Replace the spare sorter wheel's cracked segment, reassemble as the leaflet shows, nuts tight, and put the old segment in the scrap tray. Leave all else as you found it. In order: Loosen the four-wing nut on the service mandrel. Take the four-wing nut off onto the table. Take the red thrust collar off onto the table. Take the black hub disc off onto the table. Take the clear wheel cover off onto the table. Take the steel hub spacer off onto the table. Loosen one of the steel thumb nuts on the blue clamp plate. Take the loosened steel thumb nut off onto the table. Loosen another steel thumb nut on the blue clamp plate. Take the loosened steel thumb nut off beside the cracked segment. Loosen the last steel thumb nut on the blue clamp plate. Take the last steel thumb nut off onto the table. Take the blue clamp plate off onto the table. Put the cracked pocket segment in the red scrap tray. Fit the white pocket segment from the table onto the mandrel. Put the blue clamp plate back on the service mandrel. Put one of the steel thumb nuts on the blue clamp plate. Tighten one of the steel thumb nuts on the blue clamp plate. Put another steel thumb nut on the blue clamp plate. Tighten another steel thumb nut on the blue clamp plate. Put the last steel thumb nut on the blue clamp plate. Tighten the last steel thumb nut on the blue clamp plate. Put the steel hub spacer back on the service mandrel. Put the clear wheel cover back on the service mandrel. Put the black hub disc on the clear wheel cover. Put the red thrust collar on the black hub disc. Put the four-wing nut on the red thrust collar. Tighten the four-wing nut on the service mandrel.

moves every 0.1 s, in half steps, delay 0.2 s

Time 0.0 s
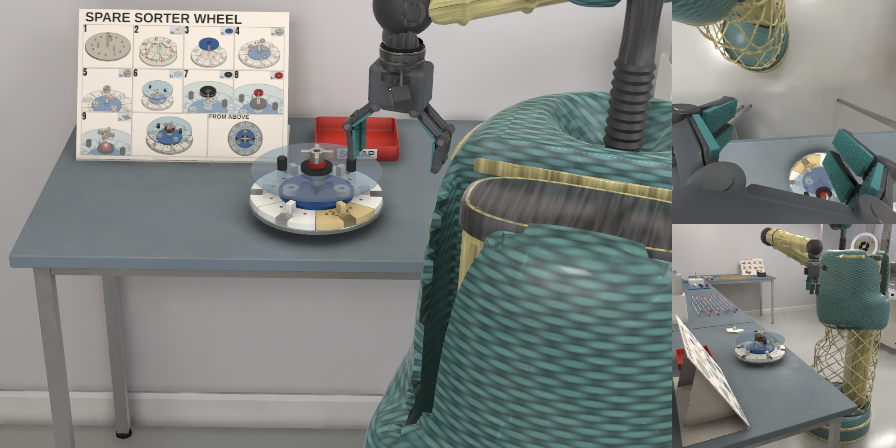C528 R524671616500600500406500535112e642601631

hold
B500500503
B501500509
B502500519
B503500529
R498500500 B504500538
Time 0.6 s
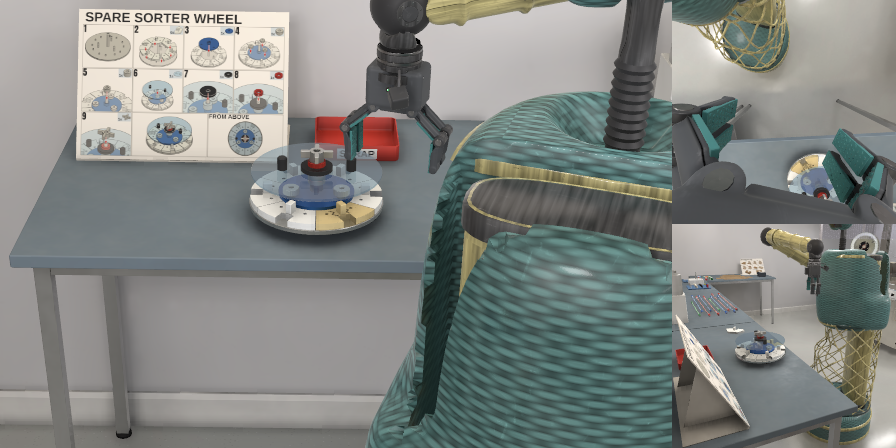C528 R522671615500600500406500533112e640601632

B505500547
R498500499 B506500555
B506500562
B507500567
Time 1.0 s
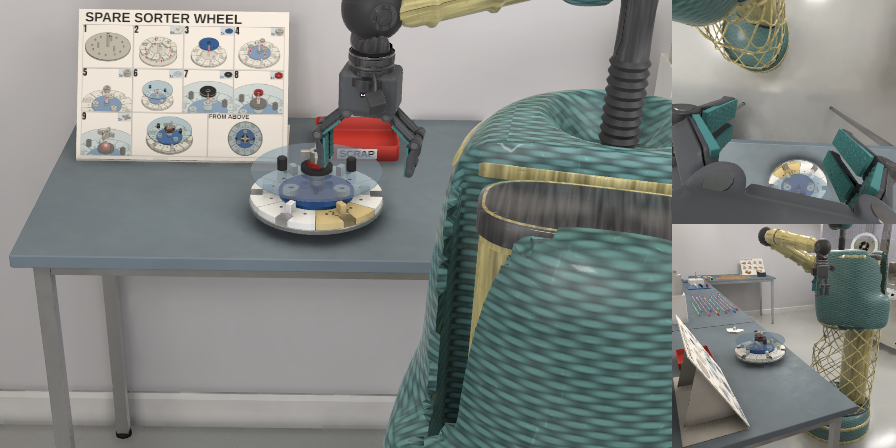C528 R511671609500600500402500522112e628601640

B507501573
B508501578
R498500499 B508501579
B508501581
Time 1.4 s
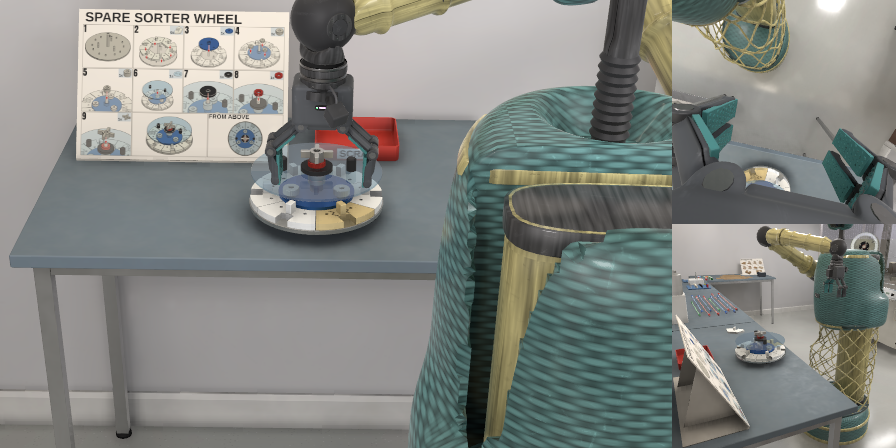C528 R494671597500600500400500501112e604601651

R500500497 B509501582
B509501581
B508501579
B508501576
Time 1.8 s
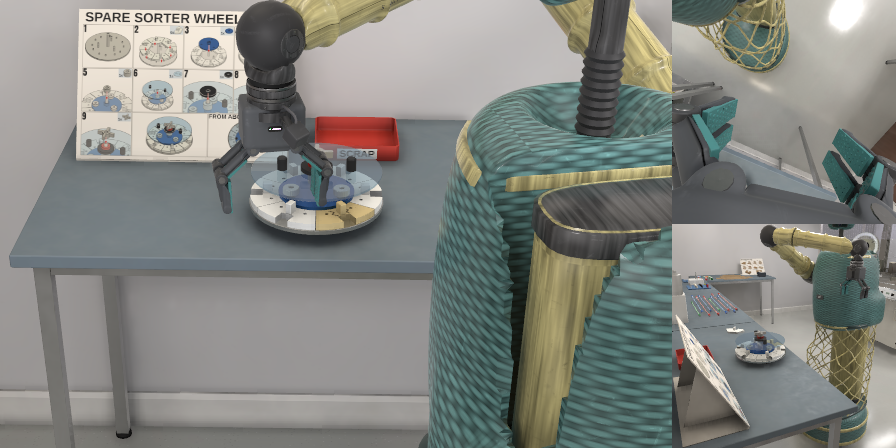C528 R478671578500600500403500477112e572601657

B507501572
B507501567
B506501560
R501500502 B505500552
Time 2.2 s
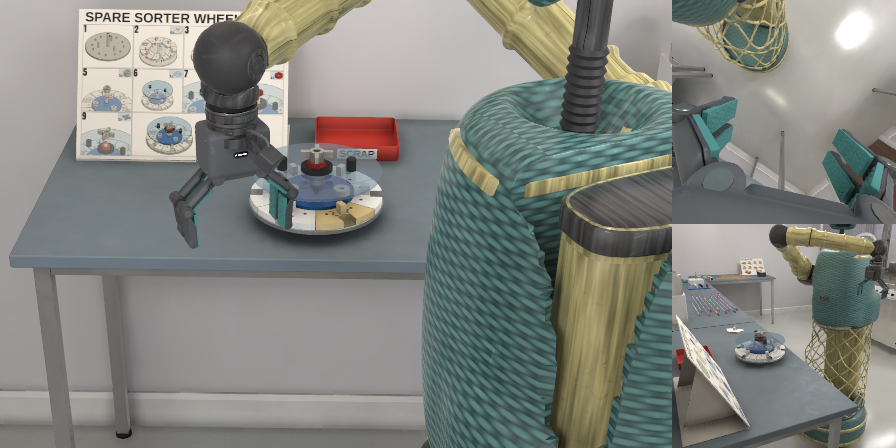C528 R468671558500600500410500456112e541601656

B504500544
B504500536
B503500527
B502500518
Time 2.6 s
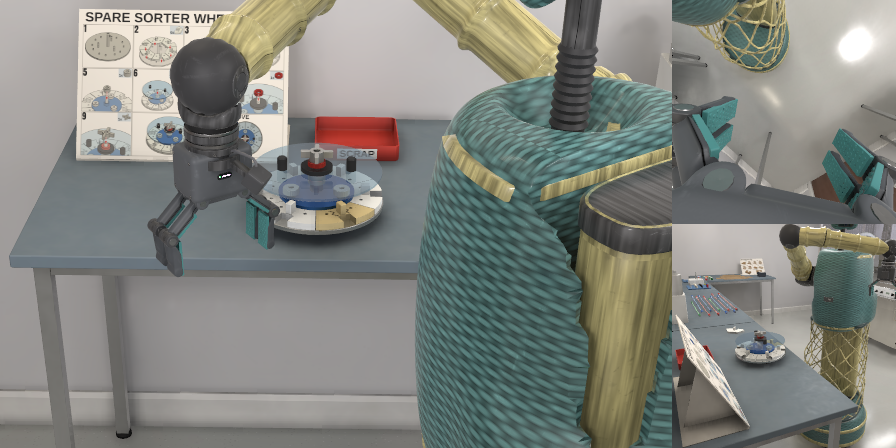C528 R464671544500600500418500443112e520601651

R501498502
hold
hold
hold
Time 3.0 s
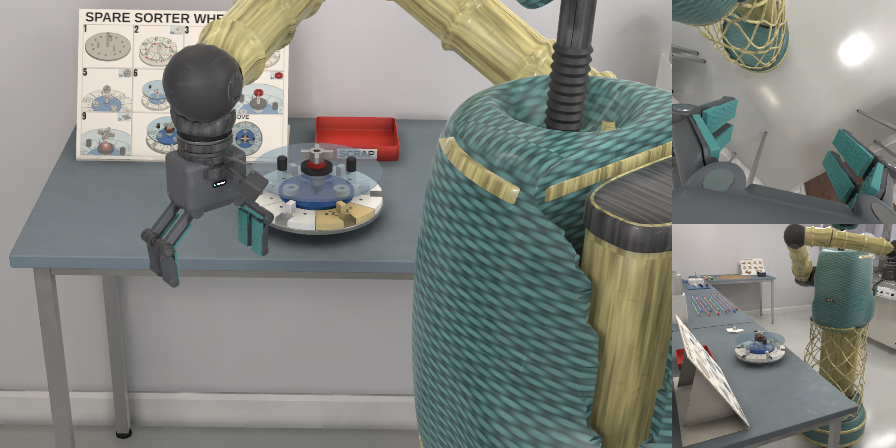C528 R463671540500600500421500439112e513601649

hold
E494500
E475500
E445500
E411500
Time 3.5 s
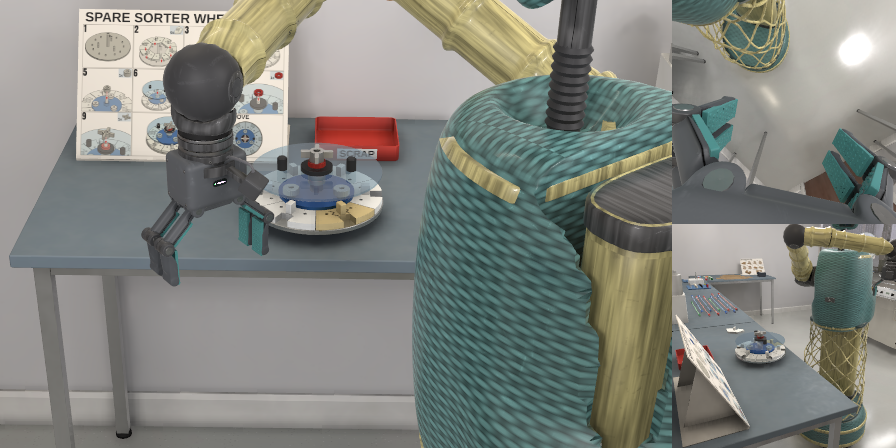C528 R463671541500600500421500439112e513601649

E382500
E362500
E354500
E359500
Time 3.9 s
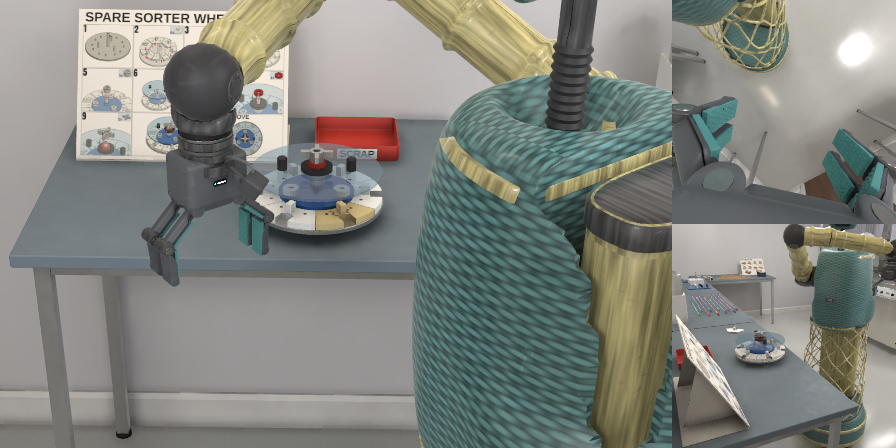C528 R463671541500600500420500439112e513601649

E376500
E404500
E440500
hold
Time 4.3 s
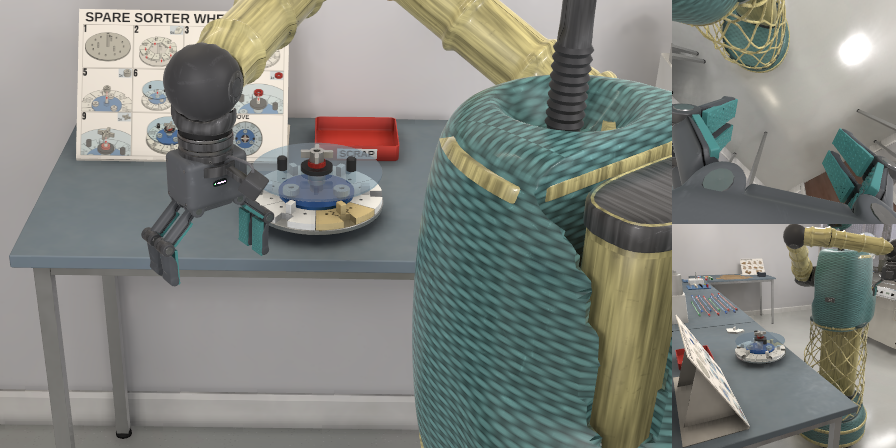C528 R463671541500600500420500439112e513601649

hold
hold
hold
hold
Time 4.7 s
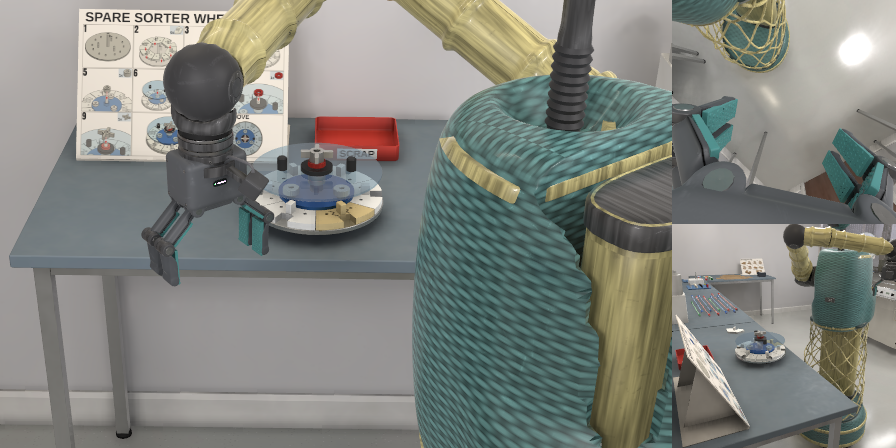C528 R463671541500600500420500439112e513601649

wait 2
R498500500
R494502501500502502500
R488506503500504506500
R479510506499506510500e508488501
R471512510499508514500e510484499
R463514511499510518500e512482499
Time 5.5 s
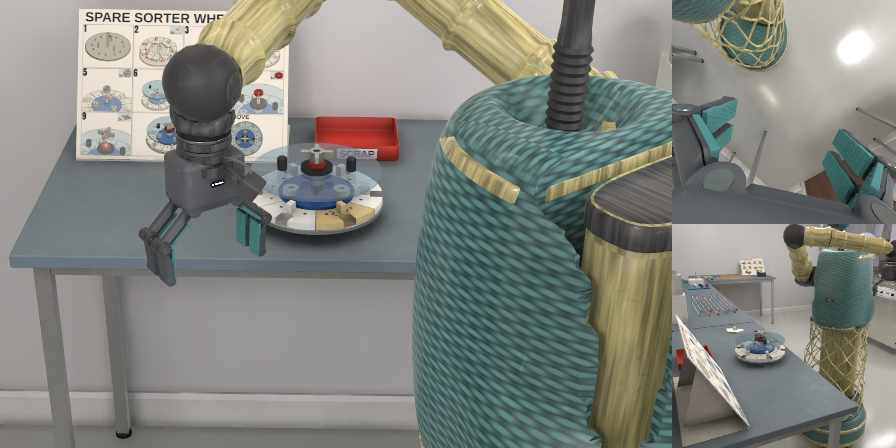C528 R462672541498600500420499441112e513601649

R457514514498510520500e514480501
R448514520498510524500e518476501
R442514523498510528500e520472500
R440512525496510530500e522472500
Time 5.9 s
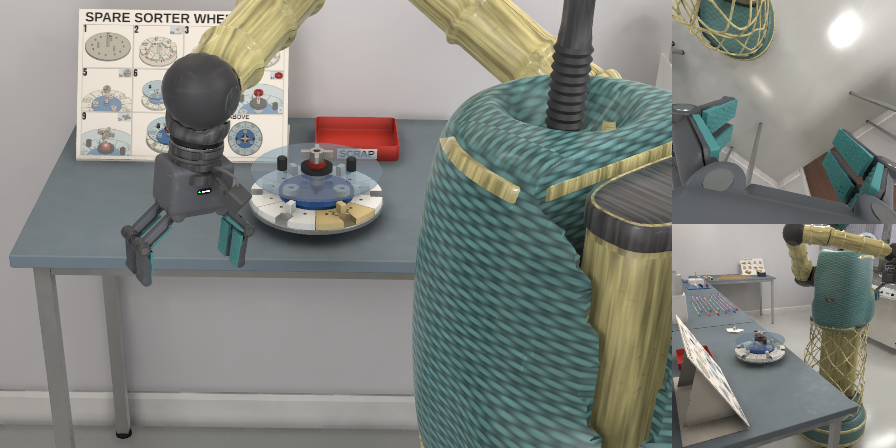C528 R454675543486599500417488446112e516597649

R437508529495510534500e526468500
R435504533493508536500e530464500
R435500537493504536500e532462499
R439494539493500536500e534460499
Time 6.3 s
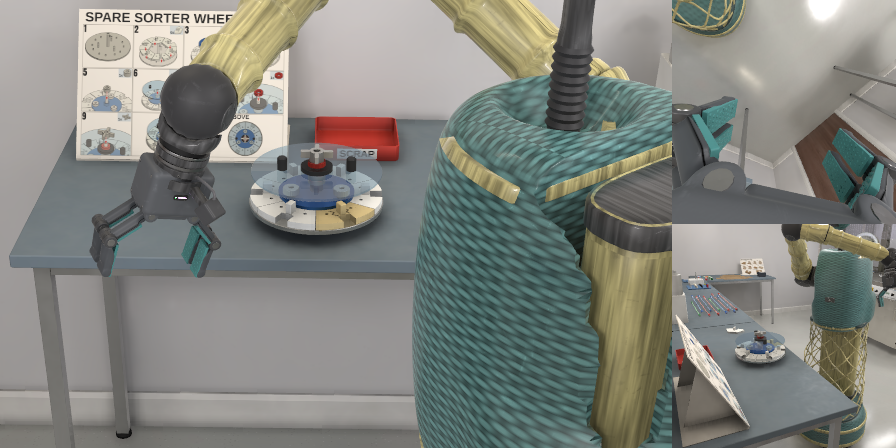C528 R441677549465594499417469453112e520591649

R443490539491498533500e536460497
R449486540491494533500e538458497
R458484541491490531500e541458495
R471484540492486527500e545456494
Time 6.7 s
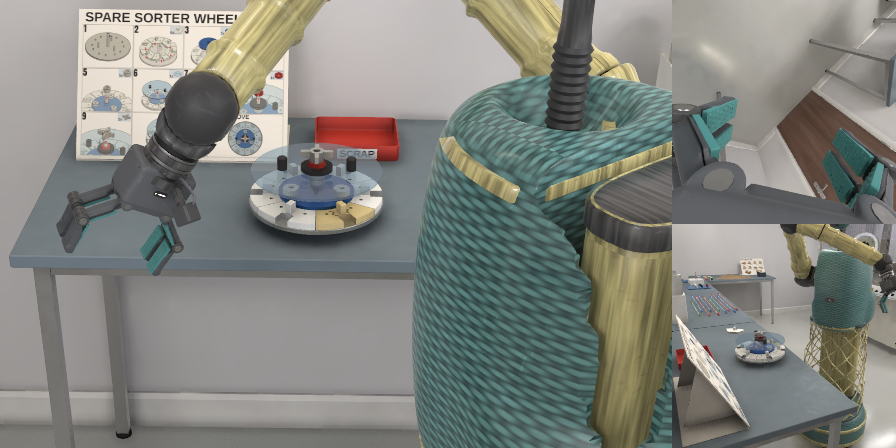C528 R427677557443582495427447457112e527583648

R483486541492482523500e547456494
R494488544491480517500e547456494
R503494556491482511500e549456492
R512504575490488503500e551458490
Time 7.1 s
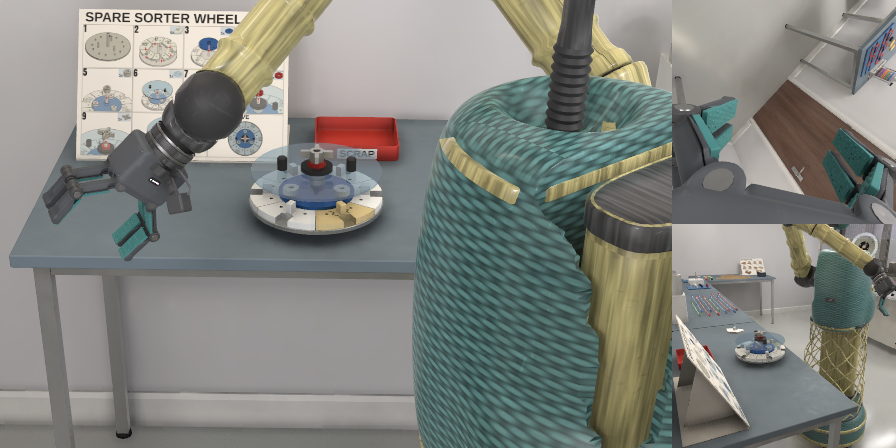C528 R420674565429568484444431454112e536574647

R520514594487496493500e549460488
R527518611487502485500e547462486
R536522619490508481500e546462484
R546522622490512477500e544464480
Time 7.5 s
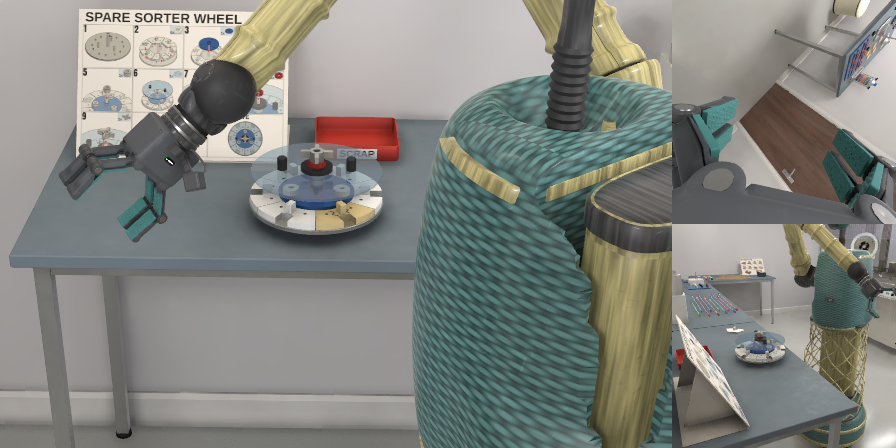C528 R422674581429564472451425456112e546565645

R556520625492514471500e542464477
R569522632495516467500e542464475
R579518633497518466500e540466475
R588514630499520464500e540468473
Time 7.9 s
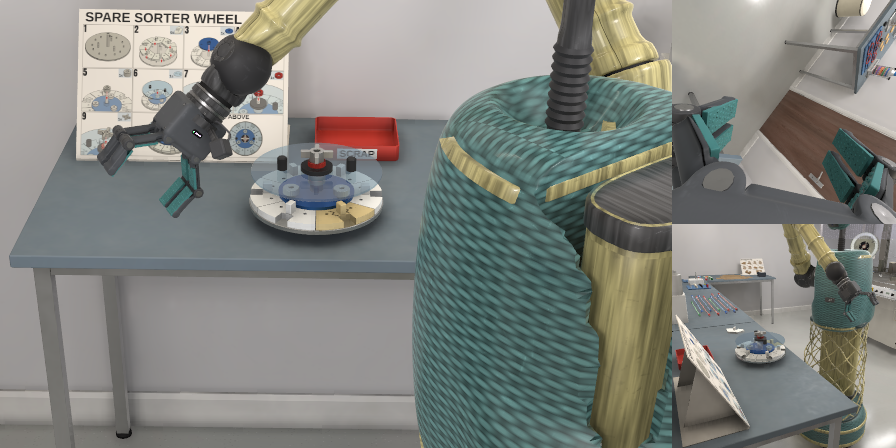C528 R432679607438572471436431466112e556559644

R594510626501524464500e536470473
R600506625503526462500e536472473
R602502619505528462500e532476475
R605500613505528464500e530478474
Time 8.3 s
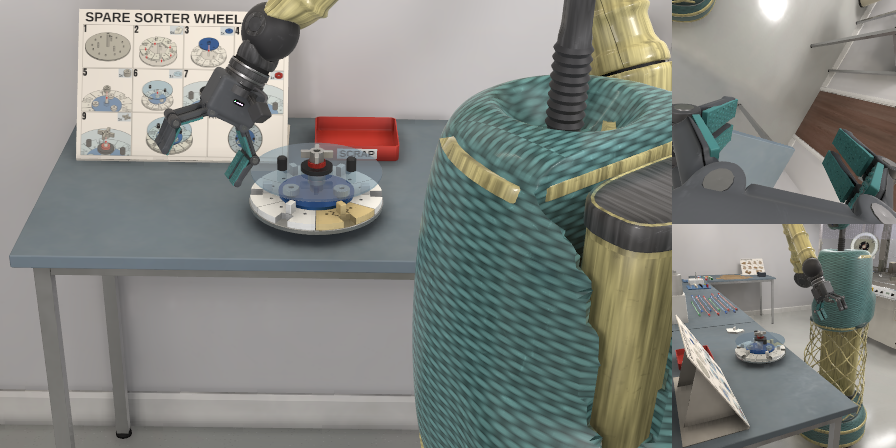C528 R451682635453585477417449478112e566553641

R604494605507528466500e526478476
R602490597507530468500e526480478
R595488586508530471500e522484480
R588486578508528475500e518486481
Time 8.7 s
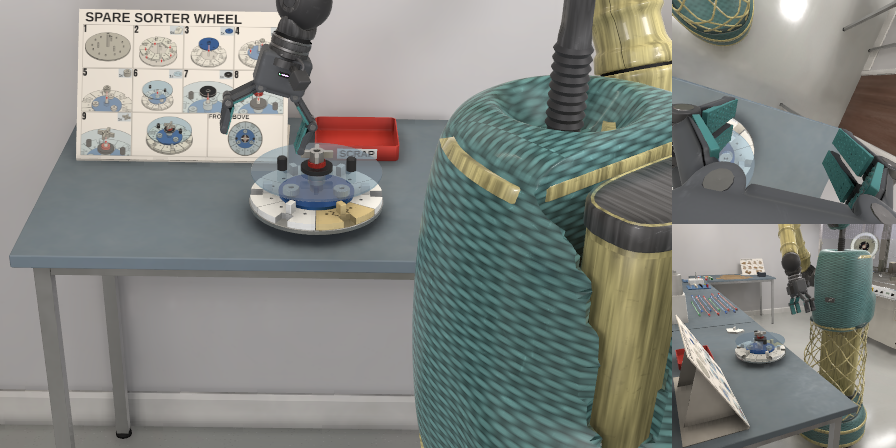C528 R474682660472595486404472496112e575549638

R579486567508524477500e513488483
R568486556508522481500e511490485
R558486547507518483500e509492485
R547488536507516487500e505494488
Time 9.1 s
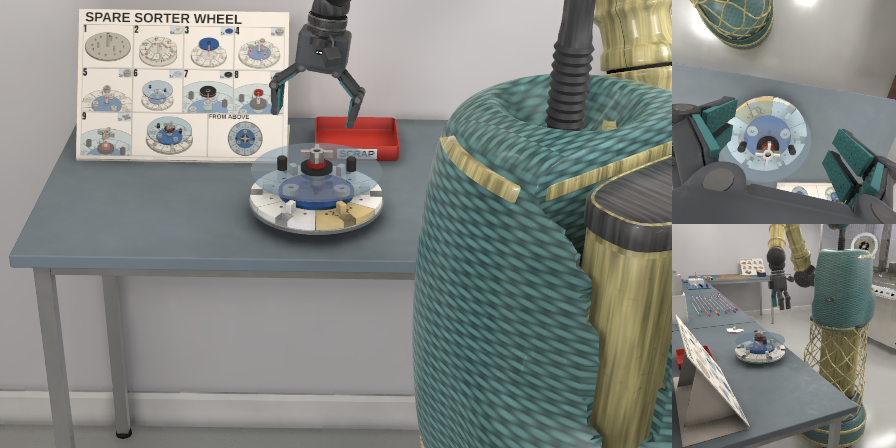C528 R494680677489599494402490515112e581546636

R534492527505512490500e503496490
R523494518505508492500e501496492
R511496509
R504498502
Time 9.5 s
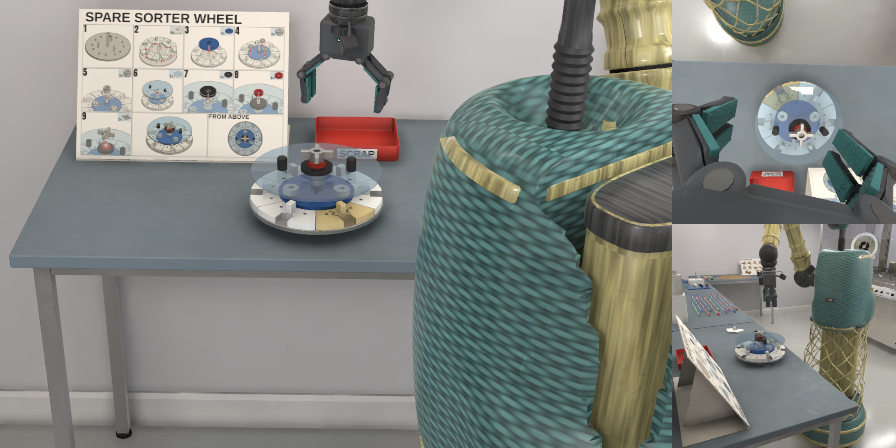C528 R505678686498600499404498527112e584545635

hold
hold
hold
hold
R498498498
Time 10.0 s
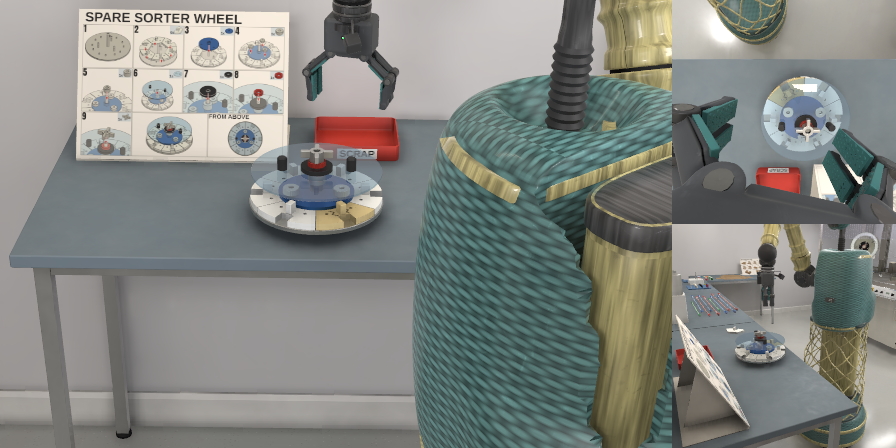C528 R507677687500600500404500529112e584544634

R496498498
hold
hold
hold
R493510507500508500460
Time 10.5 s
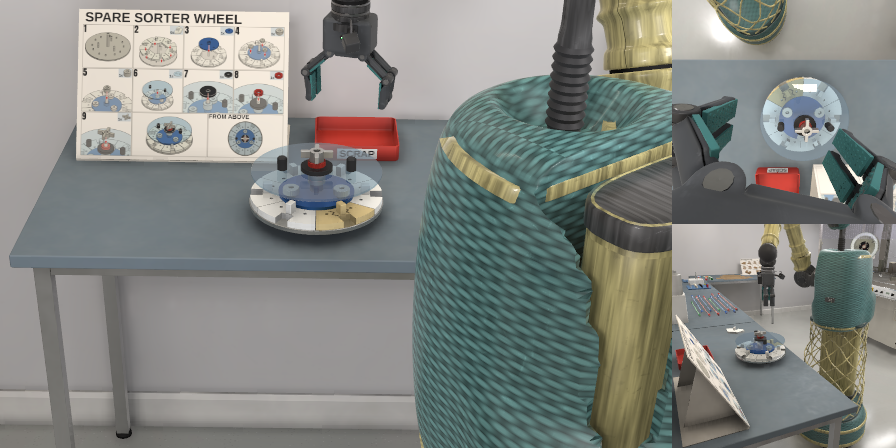C528 R506677687500600500404500529112e584544634

R485520517500518498460
R469538534500532498460
R456554547500544500469
R451564552500550500500
